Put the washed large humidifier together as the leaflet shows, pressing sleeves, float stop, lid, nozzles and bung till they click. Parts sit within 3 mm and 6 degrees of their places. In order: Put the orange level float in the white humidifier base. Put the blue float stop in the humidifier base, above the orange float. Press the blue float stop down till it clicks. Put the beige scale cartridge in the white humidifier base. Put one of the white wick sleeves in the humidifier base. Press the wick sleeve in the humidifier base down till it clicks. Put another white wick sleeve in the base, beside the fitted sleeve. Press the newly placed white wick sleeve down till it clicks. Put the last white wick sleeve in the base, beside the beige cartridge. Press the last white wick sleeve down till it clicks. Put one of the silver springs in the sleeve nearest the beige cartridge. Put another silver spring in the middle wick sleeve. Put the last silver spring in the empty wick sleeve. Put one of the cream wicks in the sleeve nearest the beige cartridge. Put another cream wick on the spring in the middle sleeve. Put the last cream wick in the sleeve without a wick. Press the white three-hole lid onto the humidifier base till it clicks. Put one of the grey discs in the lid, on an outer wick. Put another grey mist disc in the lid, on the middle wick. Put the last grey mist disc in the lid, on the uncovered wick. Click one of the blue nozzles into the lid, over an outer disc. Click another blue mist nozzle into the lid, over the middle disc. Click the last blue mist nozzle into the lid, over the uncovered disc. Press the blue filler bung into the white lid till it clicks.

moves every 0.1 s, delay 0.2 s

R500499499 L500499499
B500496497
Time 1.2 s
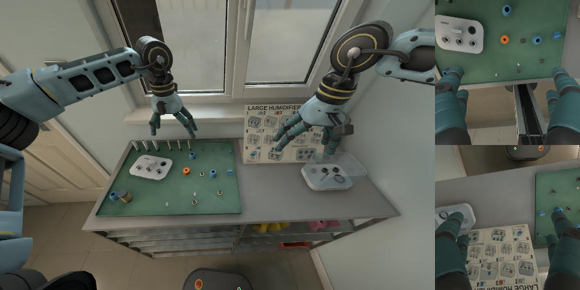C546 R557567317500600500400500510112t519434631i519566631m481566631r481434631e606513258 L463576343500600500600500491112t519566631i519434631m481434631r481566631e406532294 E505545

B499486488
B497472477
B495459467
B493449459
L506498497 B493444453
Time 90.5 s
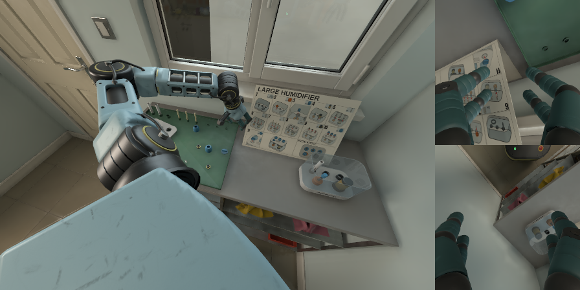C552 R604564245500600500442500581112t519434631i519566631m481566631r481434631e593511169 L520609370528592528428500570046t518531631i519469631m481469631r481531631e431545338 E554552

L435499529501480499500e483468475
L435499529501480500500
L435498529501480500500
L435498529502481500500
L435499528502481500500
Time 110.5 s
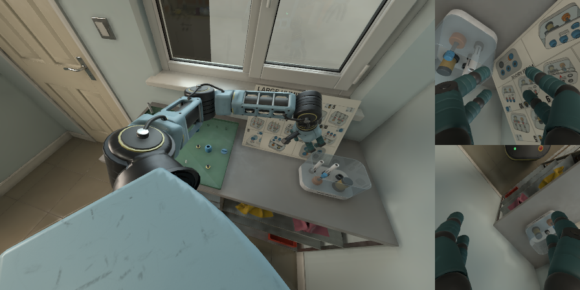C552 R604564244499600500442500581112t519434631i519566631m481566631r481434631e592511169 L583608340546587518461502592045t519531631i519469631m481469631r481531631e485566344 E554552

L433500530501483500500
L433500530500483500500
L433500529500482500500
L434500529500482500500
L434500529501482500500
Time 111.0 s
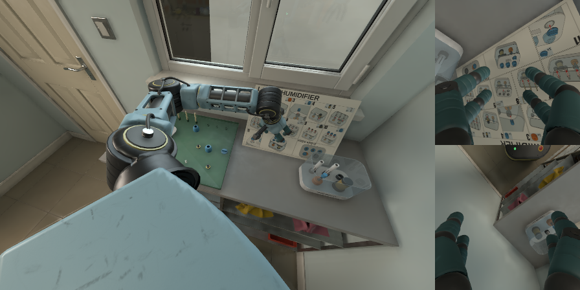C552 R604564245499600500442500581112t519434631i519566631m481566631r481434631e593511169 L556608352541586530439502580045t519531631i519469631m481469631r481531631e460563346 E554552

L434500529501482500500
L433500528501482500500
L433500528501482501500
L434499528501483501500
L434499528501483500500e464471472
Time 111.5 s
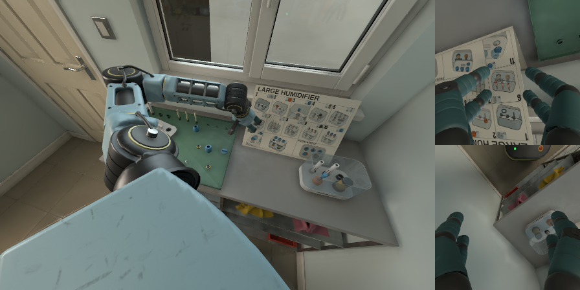C552 R604564245500600500442500581112t519434631i519566631m481566631r481434631e593511169 L529608365533585540421502562045t519531631i519469631m481469631r481531631e437552341 E554552

L434499528501483500500e468474471
L434499528501482500500
L434499527501482500500
L434499527501482500500
L434499527502482500500
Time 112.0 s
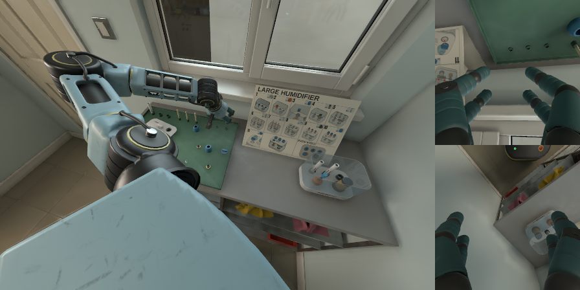C552 R605564245500600500442500581112t519434631i519566631m481566631r481434631e593511169 L502608378523585548409501540045t519531631i519469631m481469631r481531631e421539329 E554552

L435499527502482501500
L434499527502483501500
L435499527501483501500
L434499527501482501500
L434499527502482501500
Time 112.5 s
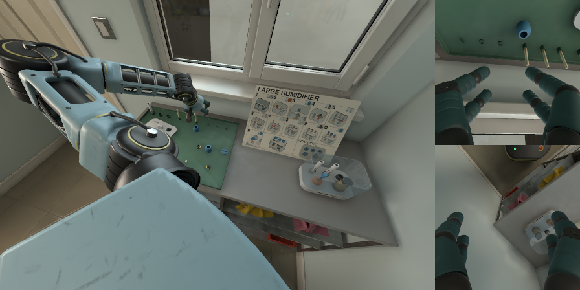C552 R605564245500600500442500581112t519434631i519566631m481566631r481434631e593511169 L474608390510584554401501516045t519531631i519469631m481469631r481531631e414531318 E554552

L434499527502482500500
L434498527502482501500
L434498526502482501500
L435499526501482501500
L435499526501483501500e501507505
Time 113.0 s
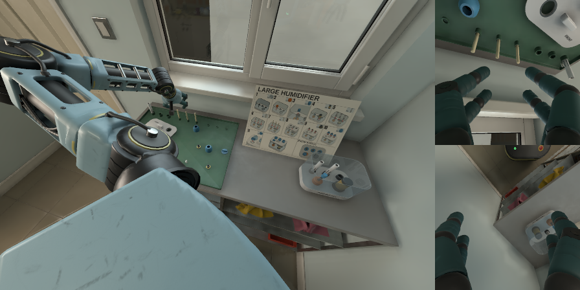C552 R605564245500600500442500581112t519434631i519566631m481566631r481434631e593511169 L447608402495583556400500491045t519531631i519469631m481469631r481531631e412529314 E554552

L435500527501483501500e502510508
L435502528502483501500
L436505529502483501500
L440508530502485501500
L448513529501490501500
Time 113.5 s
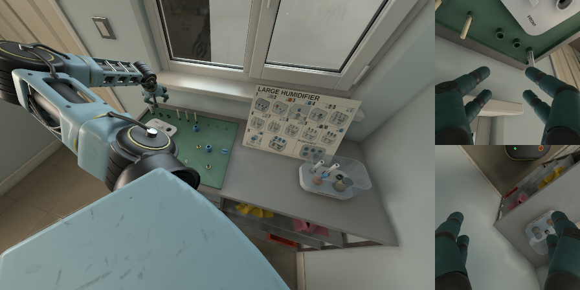C552 R605564245500600500442500581112t519434631i519566631m481566631r481434631e593511169 L419609414481582554406500467045t519531631i519469631m481469631r481531631e412531316 E554552

L458516526
L471516521
L483513514
L493508507501500501500
hold
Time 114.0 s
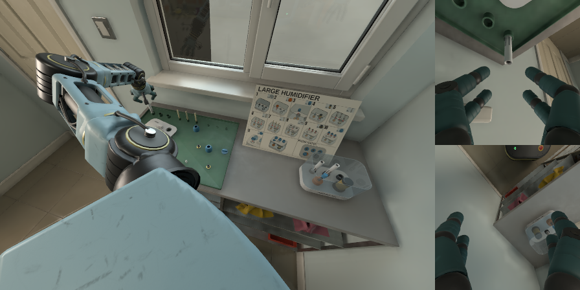C552 R605564245500600500442500581112t519434631i519566631m481566631r481434631e593511169 L400615425475582552410500456045t519531631i519469631m481469631r481531631e417539325 E554552

hold
hold
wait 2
L500499499
L501499498
hold
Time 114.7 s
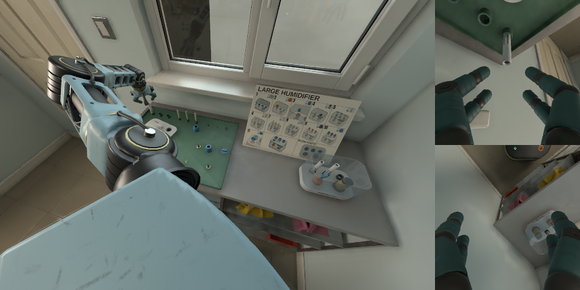C552 R605564245500600500442500581112t519434631i519566631m481566631r481434631e593511169 L399616426474581552410500456045t519531631i519469631m481469631r481531631e419541327 E554552

L501499497
hold
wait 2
L497505506t500495500i500505500m500505500r500496500
L493512514
L491519518t500495500i500505500m500505500r500496500
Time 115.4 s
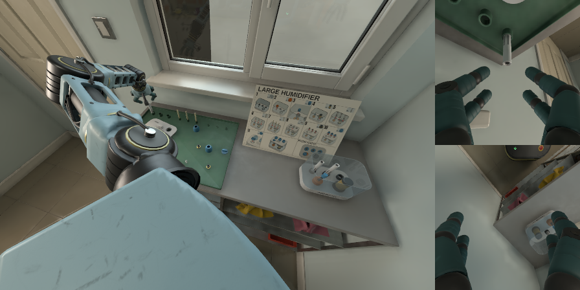C552 R605564245500600500442500581112t519434631i519566631m481566631r481434631e593511169 L399616426474581552410500456045t519531631i519469631m481469631r481531631e419541327 E554552

L492521518t500495500i500505500m500505500r500496500
L494519512t500495500i500505500m500505500r500496500
L497514506t500495500i500505500m500505500r500496500
L499508501t500495500i500505500m500505500r500496500
Lt500495500i500505500m500505500r500496500
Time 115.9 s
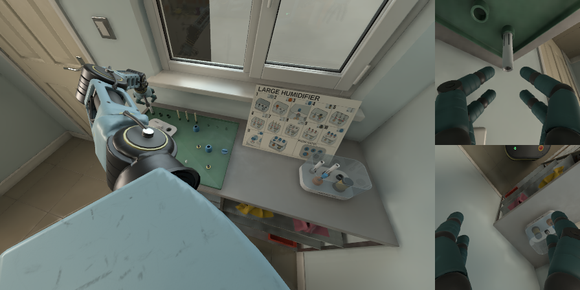C552 R605564245500600500442500581112t519434631i519566631m481566631r481434631e593511168 L397624432475582552410500456030t519523631i519476631m481476631r481525631e427549334 E554552

L500501499t500495500i500505500m500505500r500496500
L500501499t500495500i500505500m500505500r500496500
Lt500495500i500505500m500505500r500496500
Lt500495500i500505500m500505500r500496500
Lt500500499i500500499m500505500r500496501
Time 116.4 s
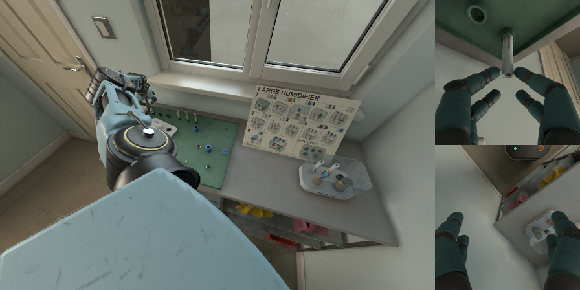C552 R605564245500600500442500581112t519434631i519566631m481566631r481434631e593511169 L396626433474581552410500456016t519515631i519483631m481483631r481519631e429552336 E554552

Lt500500499i500500499m500505500r500496500
Lm500505500r500496500
Lm500505500r500495500
Li500500501m500505500r500495500
Lt500501500m500504500r500495500
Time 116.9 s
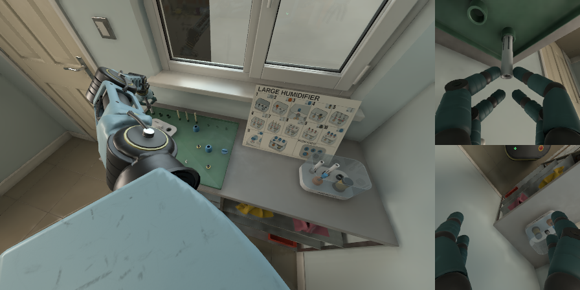C552 R605564245500600500442500581112t519434631i519566631m481566631r481434631e593511169 L396627433474581552410500456014t519514631i519484631m481490631r481514631e429552336 E554552

Lr500495500
Li500500499r500495500
Lt500499500i500504499m500502499r500498499
Lt500495499i500509497m500508497r500494497
Lt500496500i500505500m500502499r500496499
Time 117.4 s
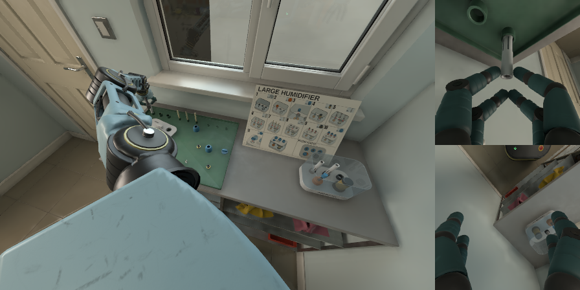C552 R605564245500600500442500581112t519434631i519566631m481566631r481434631e593511169 L396627433474581552410500456015t519515631i519483632m481494632r481508632e429552336 E554552

Lt500499499i500502499m500504498r500496498
Lt500496498i500507497m500509496r500491496
Lt500493496i500513494m500514493r500486493
hold
hold
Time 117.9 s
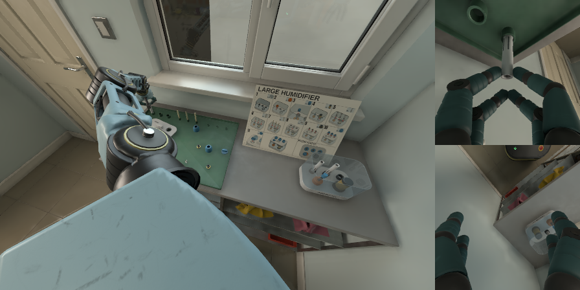C552 R605564245500600500442500581112t519434631i519566631m481566631r481434631e593511169 L396627433474581552410500456012t519514631i519486631m481495631r481507631e429552336 E554552

Lt500493498
hold
hold
hold
hold
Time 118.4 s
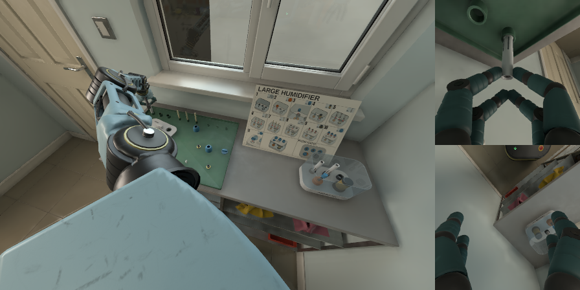C552 R605564245500600500442500581112t519434631i519566631m481566631r481434631e593511169 L396627433474581552410500456010t519513630i519487630m481496631r481507631e429552336 E554552

L500498498
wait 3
L500489498
L500478497
L502465493
L505455488
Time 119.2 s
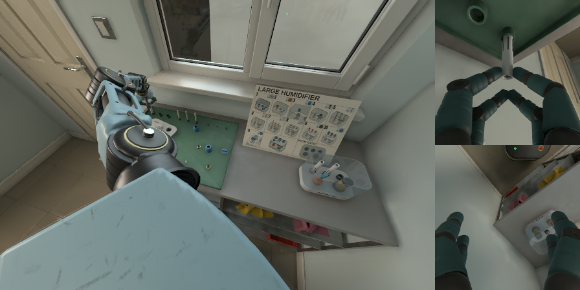C552 R605564245500600500442500581112t519434631i519566631m481566631r481434631e593511169 L396626433474581552410500456010t519513630i519487630m481496631r481507631e429551336 E554552

L509445482e469472468
L513439477501501500500
L523440473501502500500
L534448470501503500500
L546462468500507500500
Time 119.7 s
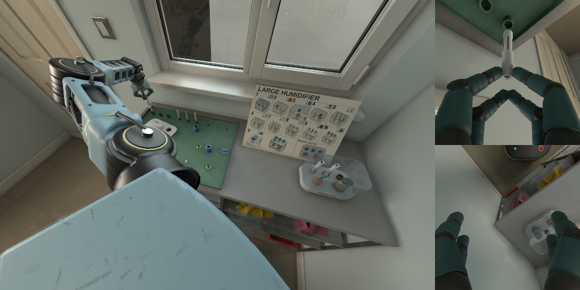C552 R605564244500600500442500581112t519434631i519566631m481566631r481434631e593511169 L399608428474581552410500456010t519513630i519487630m481496631r481507631e418541326 E554552

L555475468500511499500
L561487469499514499500e490487477
L564494469499515499500
L565498469499515499500
L565500469499515499500
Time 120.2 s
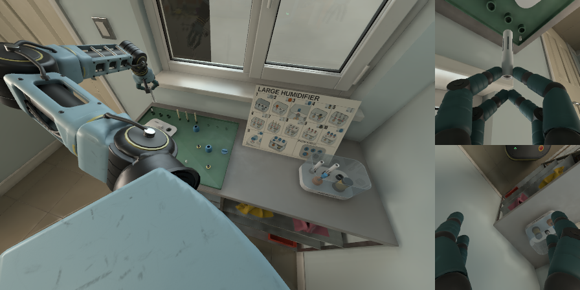C552 R605564245500600500442500581112t519434631i519566631m481566631r481434631e593511169 L417593416479580556406500466010t519513630i519487630m481496631r481507631e411530313 E554552

L565500469499515499500
L565500469499515500500
L565499470499515499500
L566500470499515499500
L565500470499515499500
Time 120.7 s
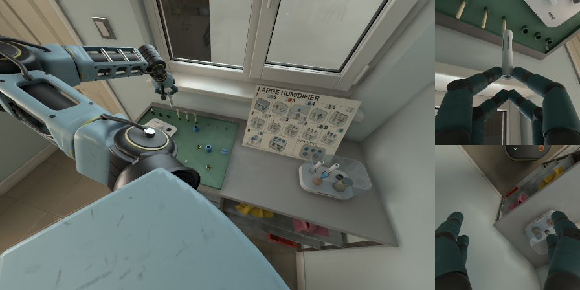C552 R605564245500600500442500581112t519434631i519566631m481566631r481434631e593511169 L444592404491580559401499486010t519513630i519487630m481496631r481507631e410528309 E554552

L565500469499515499500e505507513
L565500469499515500500e506510517
L565499469500515499500
L565499469500515499500
L565499469500515499500
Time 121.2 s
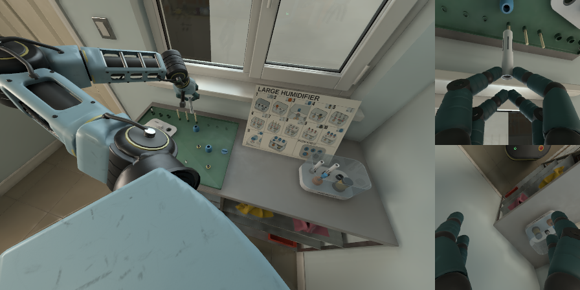C552 R605564245500600500442500581112t519434631i519566631m481566631r481434631e593511169 L471592392504581559400499507010t519513630i519487630m481496631r481507631e411529313 E554552

L565499469499515500500
L564499470499515500500
L564499470500515500500
L564499470500515499500
L564498470500515499500
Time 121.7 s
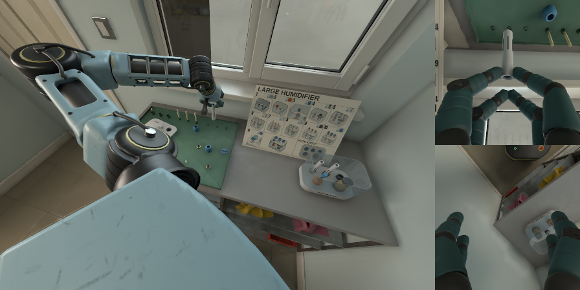C552 R605564245500600500442500581112t519434631i519566631m481566631r481434631e593511169 L498591380516581556404499528010t519513630i519487630m481496631r481507631e418535325 E554552

L564498470500515499500
L564499470500515499500
L563499470500515499500
L563498469500515499500
L563498469500514499500e559529518
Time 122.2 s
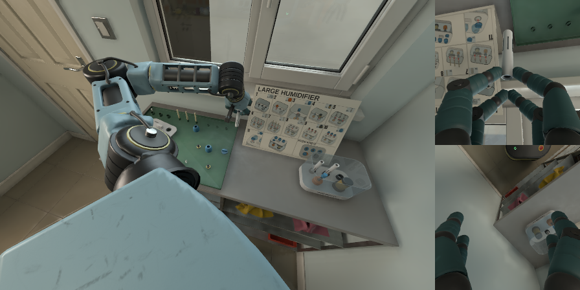C552 R605564245500600500442500581112t519434631i519566631m481566631r481434631e593511169 L525591368527581552412500547010t519513630i519487630m481496631r481507631e434548339 E554552

L564498469501514500500e561525514
L564498469501515500500
L564498469501515499500
L563498469500515499500
L563499470500515499500
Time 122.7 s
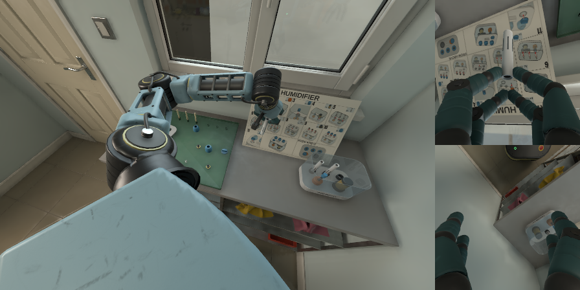C552 R604564245500600500442500581112t519434631i519566631m481566631r481434631e593511169 L552591356537581545423500564010t519513630i519487630m481496631r481507631e458560347 E554552

L563498470500515499500
L563499470500515499500
L562498470500515499500
L562499470500515499500e554498482
L562498470501514499500e552495479
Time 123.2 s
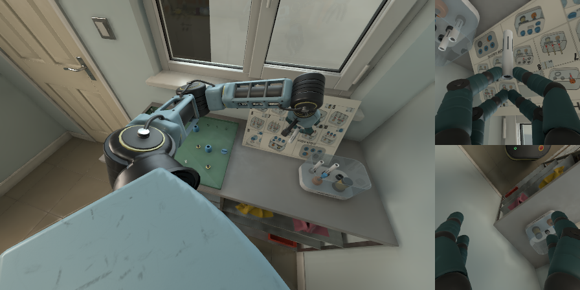C552 R604564245500600500442500581112t519434631i519566631m481566631r481434631e592511169 L579590343546581536439500579010t519513630i519487630m481496631r481507631e483565345 E554552

L563498470501514499500e551494475
L563498470500515499500e551492471
L562499471500515499500
L562499472500515498500
L558503473500514498500
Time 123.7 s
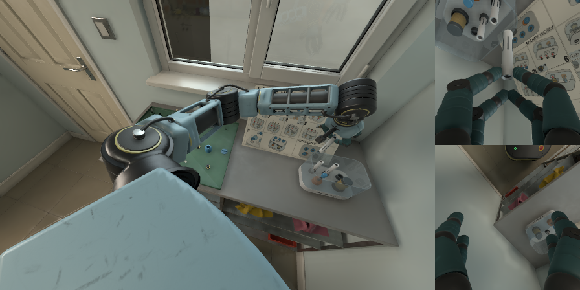C552 R604564245500600500442500581112t519434631i519566631m481566631r481434631e592511169 L606590330552582525456499590010t519513630i519487630m481496631r481507631e505563335 E554552

L553510475500513498500
L540525481
L526541488
L512551495
L503552500
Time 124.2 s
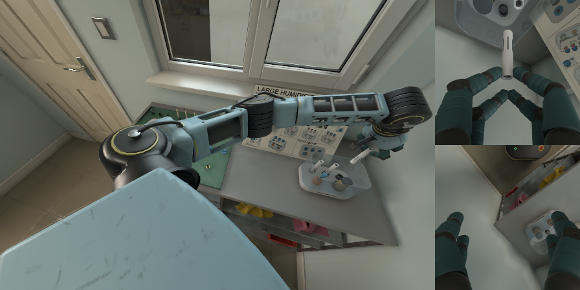C552 R604564244500600500442500581112t519434631i519566631m481566631r481434631e592511169 L630593319556582514475500597010t519513630i519487630m481496631r481507631e523559318 E554552

L498542503
L497531502500500499500
L497517501
hold
L498502501
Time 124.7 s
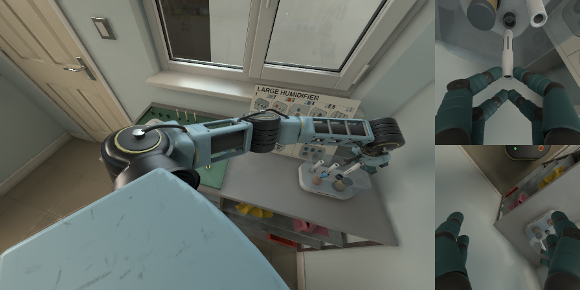C552 R604564244500600500442500581112t519434631i519566631m481566631r481434631e592511169 L633612317557581514476500597010t519513630i519487630m481496631r481507631e525566313 E554552

hold
hold
hold
hold
hold
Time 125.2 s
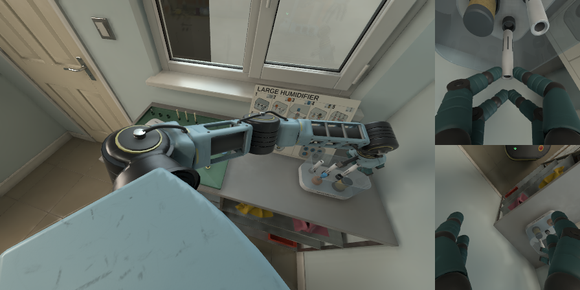C552 R604564244500600500442500581112t519434631i519566631m481566631r481434631e592511169 L633614318557581514476500597010t519513630i519487630m481496631r481507631e525567312 E554552

L496499501
hold
L496500502
hold
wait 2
L498503499
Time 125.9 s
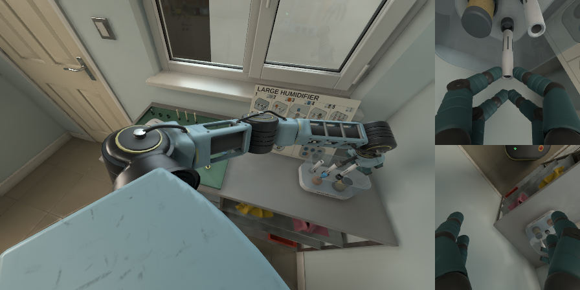C552 R604564244500600500442500581112t519434631i519566631m481566631r481434631e592511169 L633614318557581514476500597010t519513630i519487630m481496631r481507631e524567313 E554552

L497507499500500499500
L497510499
L498511500
L498510500
L498510500
hold
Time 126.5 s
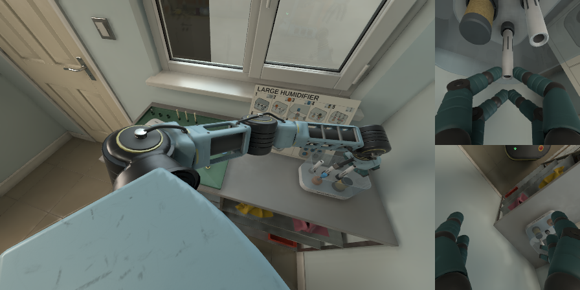C552 R604564244500600500442500581112t519434631i519566631m481566631r481434631e592511169 L633618318557581514476500597010t519513630i519487630m481496631r481507631e524569313 E554552

L498503500
hold
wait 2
L498498500t500497499i500506498m500507497r500493497
Lt500499500i500499500m500499500r500499500
L498497500t500502500i500498500m500498500r500502500
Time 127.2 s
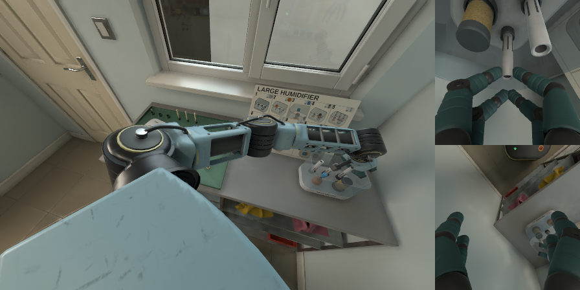C552 R604564244500600500442500581112t519434631i519566631m481566631r481434631e592511169 L633620318557581514476500597010t519513630i519487630m481496631r481507631e524570312 E554552

L498496500t500504500i500496500m500496500r500504500
L498491500t500507500i500495500m500490500r500510500
L498486500m500489500
L497485503t500501500i500499500r500507500
L496488506i500501500
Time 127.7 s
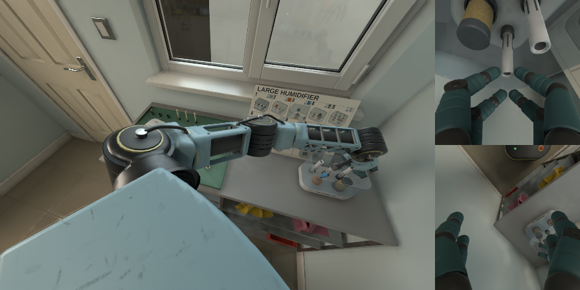C552 R604564244500600500442500581112t519434631i519566631m481566631r481434631e592511169 L633619318557581514476500597019t519517630i519482631m481491631r481511631e524569313 E554552

hold
Lm500499500
Lt500500501
hold
L498499500
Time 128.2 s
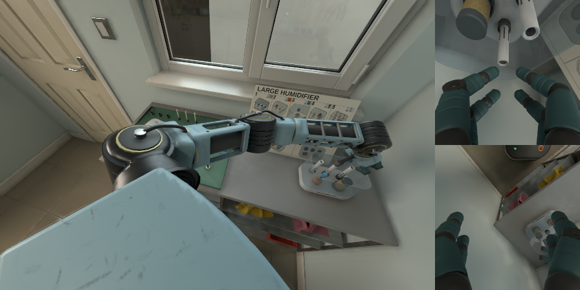C552 R604564244500600500442500581112t519434631i519566631m481566631r481434631e592511169 L632615319557581514476500597021t519519630i519481631m481482631r481518631e523568314 E554552

hold
Lt500494500i500504500m500506500r500495500
hold
Lt500494500i500504500m500506500r500495500
Lt500494500i500504500m500506500r500495500
Lt500494500i500504500m500506500r500495500
Lt500494500i500504500m500506500r500495500
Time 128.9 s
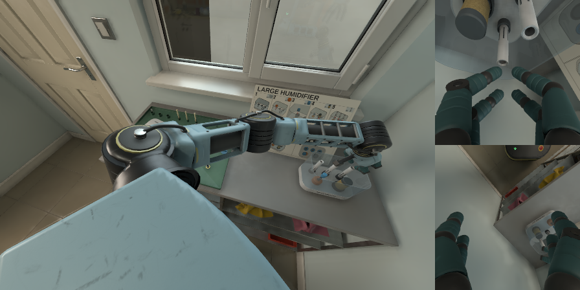C552 R604564244500600500442500581112t519434631i519566631m481566631r481434631e592511169 L632615320557581514476500597011t519512631i519485631m481488631r481513631e523568314 E554552

Lt500495500i500504501m500506500r500495500
Li500504501r500495500
Li500505500r500496500
Lt500498499i500503499m500503499r500497499
Lt500494497i500509496m500510495r500490496
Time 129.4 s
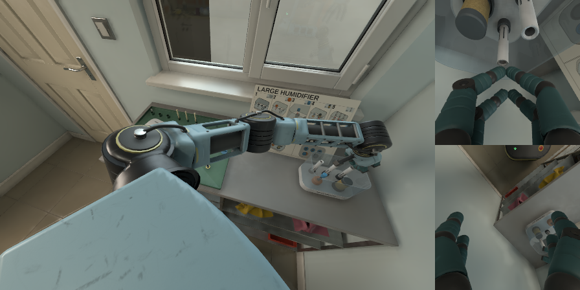C552 R604564244500600500442500581112t519434631i519566631m481566631r481434631e592511169 L632615320557581514476500597000t519505632i519491632m481494632r481508632e523568314 E554552

Lt500492496i500511494m500513493r500488494
L498500500t500496498i500506497m500507497r500494497
L498503500i500505498
L498505500m500506497
L498506500t500497498i500505498m500506497
L498506500m500505497r500495497
L498507500i500505498
L498507500t500498499
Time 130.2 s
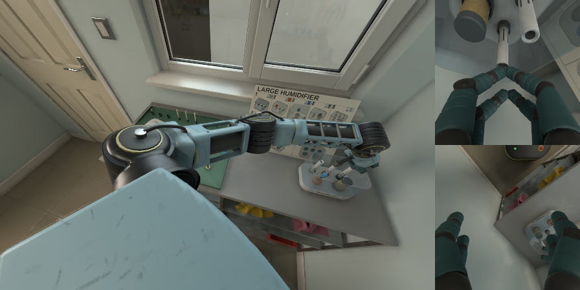C552 R604564244500600500442500581112t519434631i519566631m481566631r481434631e592511169 L632616320557581514476500597000t519504631i519492631m481495632r481507631e523568314 E554552

L498508500t500495498i500506497m500510496r500491496
L498510501i500506498
L499512501i500505498
L499514501t501495499i500506498m500510496
L499515501
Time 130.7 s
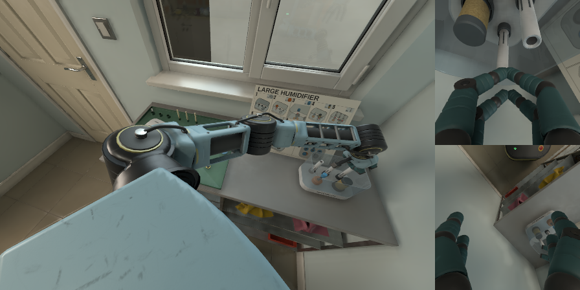C552 R604564245500600500442500581112t519434631i519566631m481566631r481434631e593511169 L633618320558580514476500597000t518503630i519495629m481495631r481507631e524569314 E554552

L500501501
Lr500490496
L500501501
hold
Lt500495498
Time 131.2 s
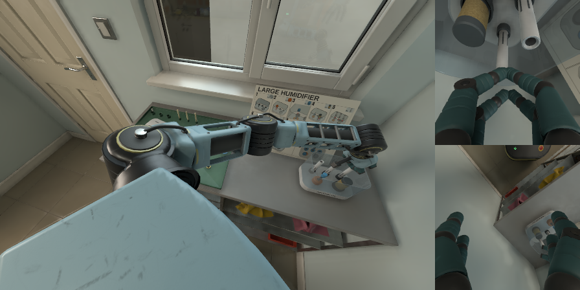C552 R605564245500600500442500581112t519434631i519566631m481566631r481434631e593511170 L633618320557581514476500597000t518502631i519494630m481496631r481507631e525569313 E554552

hold
L499500499t500498498i500504498m500505497r500494497
L498493499t500501500i500501500m500501499r500498499
L496484500t500507501i500493501m500494500r500505500
L493475502t500519501i500481501m500483500r500517500
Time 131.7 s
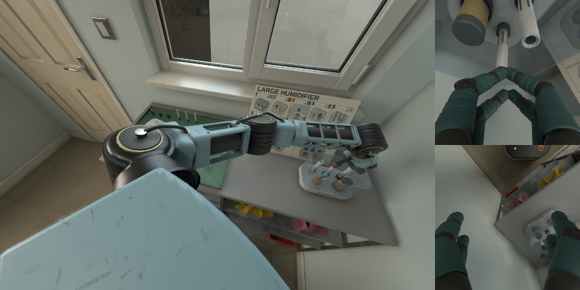C552 R604564245500600500442500581112t519434631i519566631m481566631r481434631e592511169 L632617320557581514476500597000t518503630i519494630m481495631r481507631e524569313 E554552

L485469506500499500500t500519500i500479501m500479500r500519500
L469469513500494500500t500516500i500486500
L454472520500489500500
L442476526500485500500
L437479529500484500500i500499500r500501500
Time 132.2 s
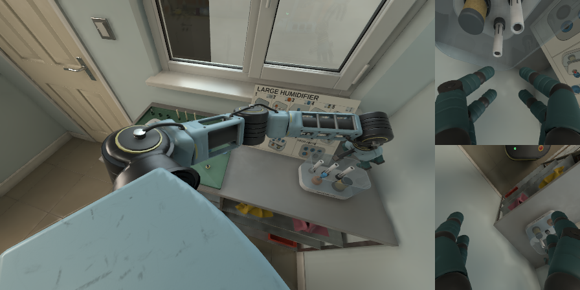C552 R604564244499600500442500581112t519434631i519566631m481566631r481434631e592511169 L626607322557581516472500596034t518524631i519474631m481475632r481525631e520567320 E554552

L435480530500484500500
L434482529499484501500
L435481529499483501500
L435481529500483501500
L435481529500483501500
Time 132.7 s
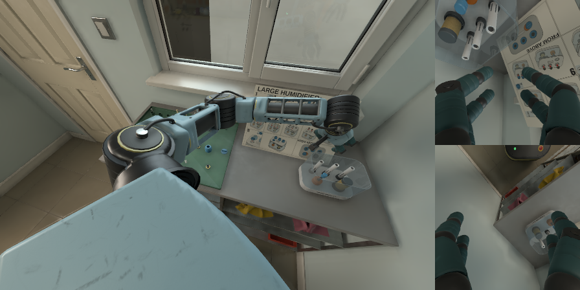C552 R604564244499600500442500581112t519434631i519566631m481566631r481434631e592511169 L601599334553580528452501588037t518526631i519473631m481473632r481527631e501568336 E554552

L435481529500483501500
L435482529500483501500e453488514
L435482528500483502500e452486512
L435481528500483502500e451484509
L435481528500483501500
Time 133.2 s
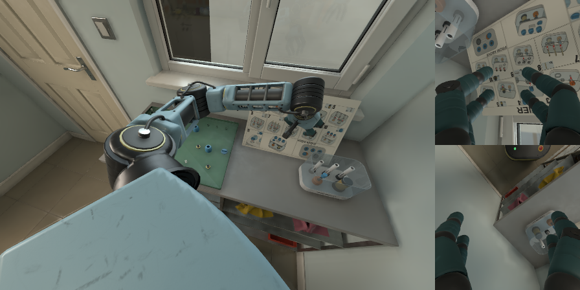C552 R604564244499600500442500581112t519434631i519566631m481566631r481434631e592511169 L574591346545580540433501574037t518526631i519473631m481473632r481527631e481566345 E554552

L435481529500483501500
L435481528500483501500
L435481528499483501500
L435481528499483501500
L436481528500483501500
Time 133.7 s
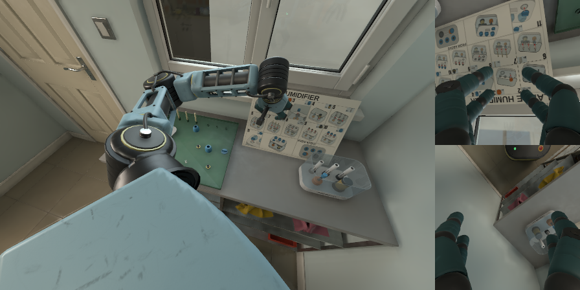C552 R604564245499600500442500581112t519434631i519566631m481566631r481434631e593511169 L548584358534580549417500556037t518526631i519473631m481473632r481527631e459559347 E554552

L439482526500484501500
L447484522500486501500
L456486518500489501500
L463489515500490501500
L470490512500492500500
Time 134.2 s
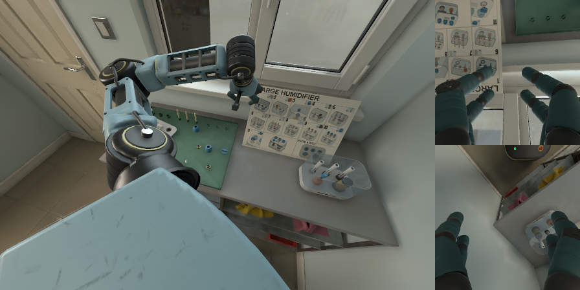C552 R604564245500600500442500581112t519434631i519566631m481566631r481434631e593511169 L523576369522581555407500537037t518526631i519473631m481473632r481527631e438549342 E554552

L480493507
L490496503
hold
hold
hold
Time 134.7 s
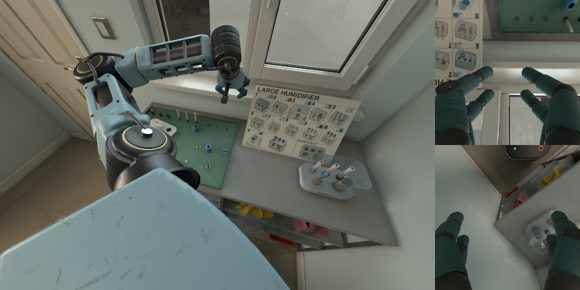C552 R605564245500600500442500581112t519434631i519566631m481566631r481434631e593511169 L514574374518581556404501529037t518526631i519473631m481473632r481527631e429544336 E554552

hold
hold
L500499498
L501500497
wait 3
L499499499
hold
